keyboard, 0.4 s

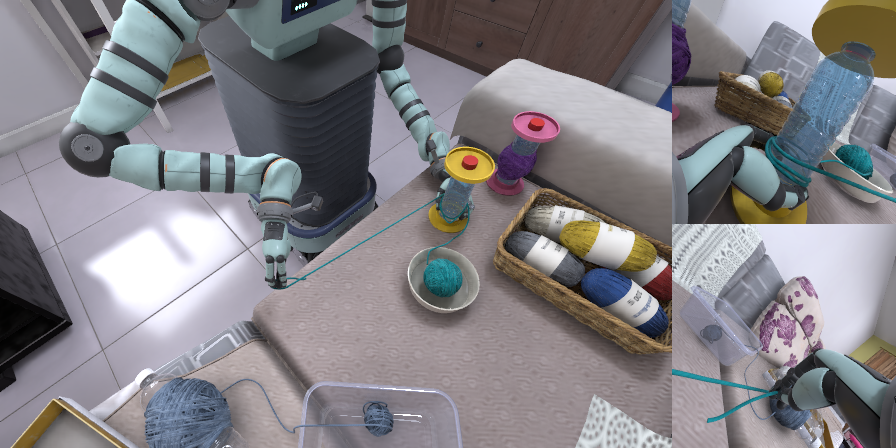R -127 543 262, -4 86 -51, -1 -51 -86, 0, tips 12 44 102, 19 38 104, 3 36 105. L 257 642 500, -43 26 -87, -90 0 44, 45, tips 14 -14 104, 18 -73 107, 4 -72 105. Camera 677, -3 81 59, 100 4 0

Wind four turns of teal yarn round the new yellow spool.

R> a11 f1 s11 e1 L> x15
